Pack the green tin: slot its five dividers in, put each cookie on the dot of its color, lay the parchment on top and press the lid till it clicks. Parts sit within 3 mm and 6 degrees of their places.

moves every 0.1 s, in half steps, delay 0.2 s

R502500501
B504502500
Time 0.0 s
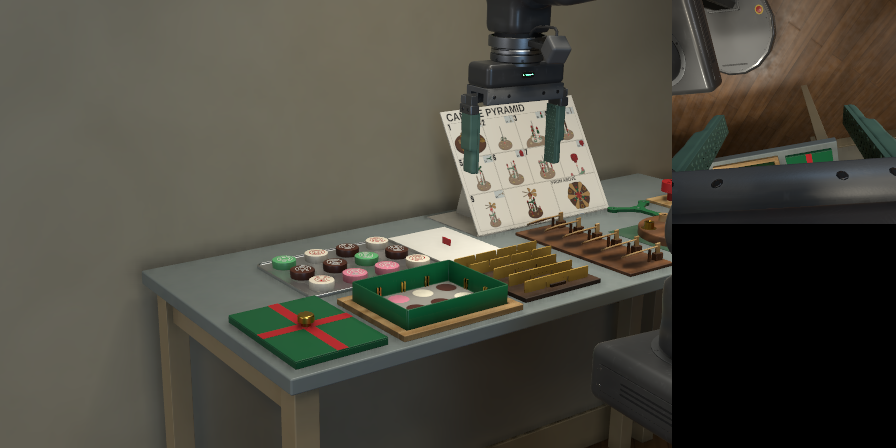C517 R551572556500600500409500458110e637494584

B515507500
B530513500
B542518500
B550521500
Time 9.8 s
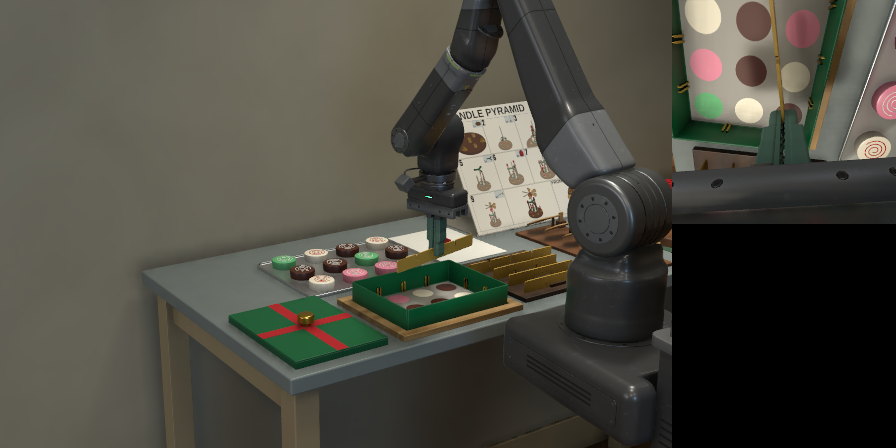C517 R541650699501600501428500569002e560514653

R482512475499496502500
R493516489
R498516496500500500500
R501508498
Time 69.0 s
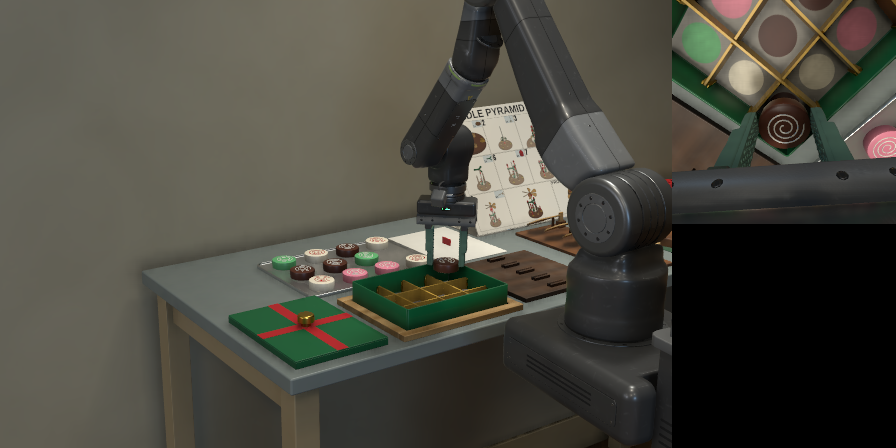C517 R549658708500600500402500522049e561519663

hold
R500506503
R502512504
R502518504
R503520500
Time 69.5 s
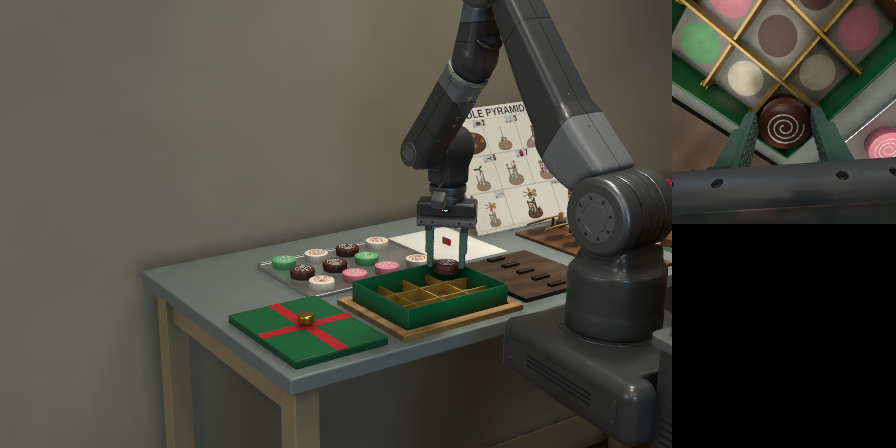C517 R549659708500600500402500522049e561520664

R501518498
R501512498500500500504
hold
hold
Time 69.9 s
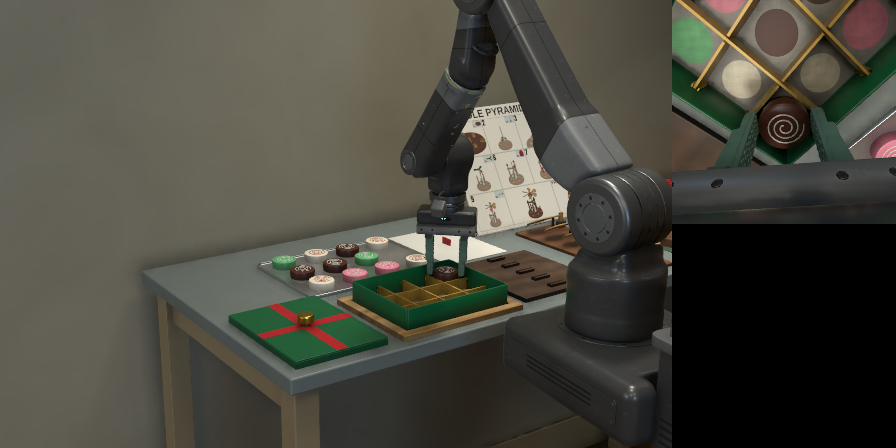C517 R549663709500600500402500522049e559523666

hold
hold
hold
hold
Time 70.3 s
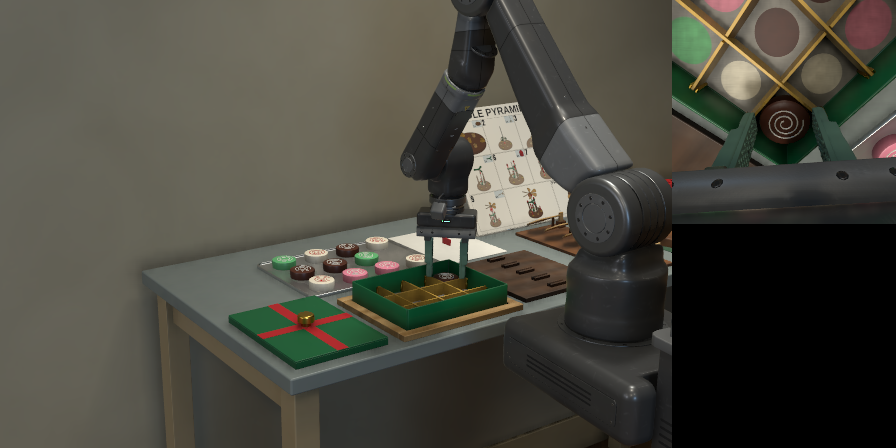C517 R550663709500600500402500522052e559523666

hold
R499472492
R497446488500500500510
R496446499500492500500
R492464519500484500500
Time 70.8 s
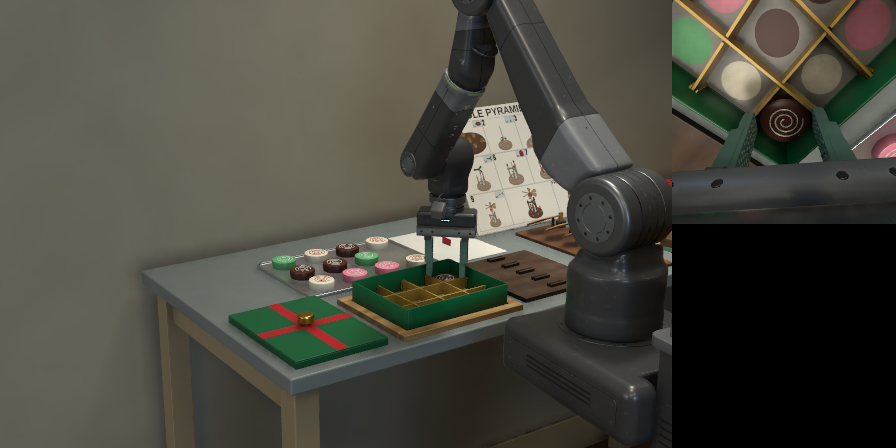C517 R549660708500600500402500522053e561519662

R488482541500474500500
R486490553500466500500
R486496556500464500500
R486498556500464500500
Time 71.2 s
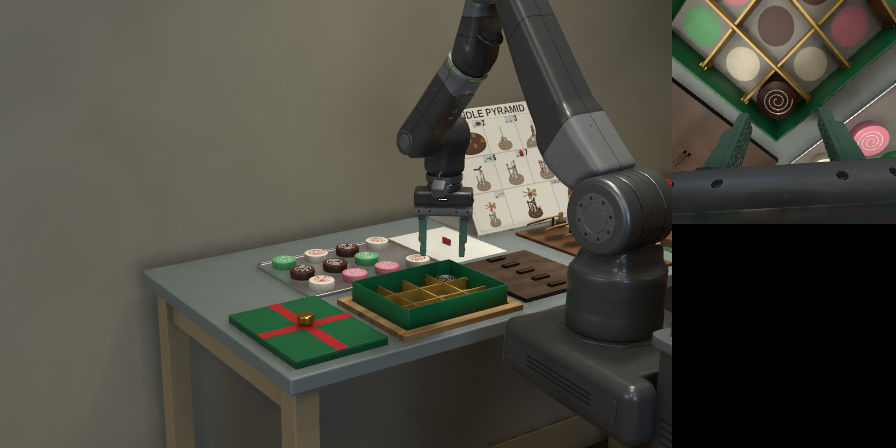C517 R547653714500600500400500507062e562519663

R485500554500464500500
R485498557502464501500
R486498556502464501500
R485500554500464500500
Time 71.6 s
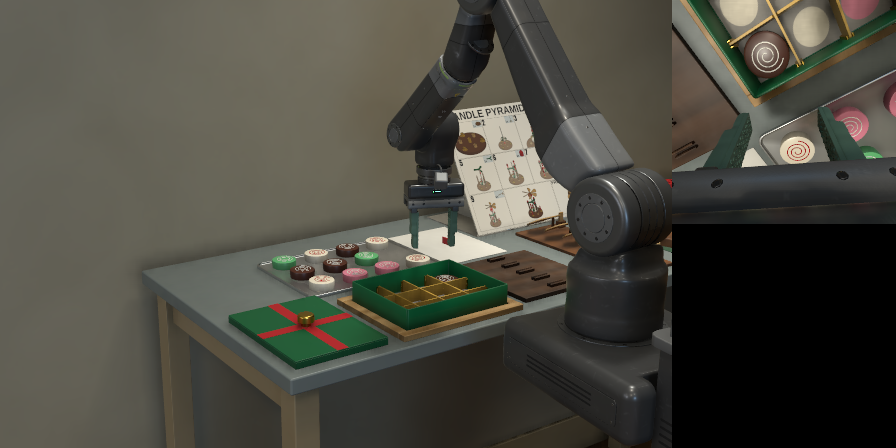C517 R544653726500600499402500480062e561524669

R485508554500464500500
R486514553502468501500
R490520538502478501500
R495524519501486498500
